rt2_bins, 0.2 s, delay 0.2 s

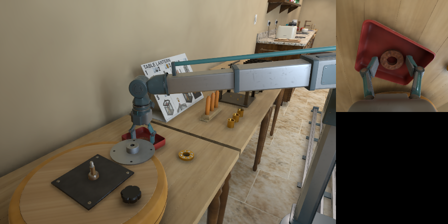R 428 -775 799, 0 0 -100, -28 96 0, 70. Base. Camera 1007 -271 1270, -76 -50 -41, -55 83 0

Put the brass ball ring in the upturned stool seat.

0 128 129 142 128 128 128 70 128 128 128
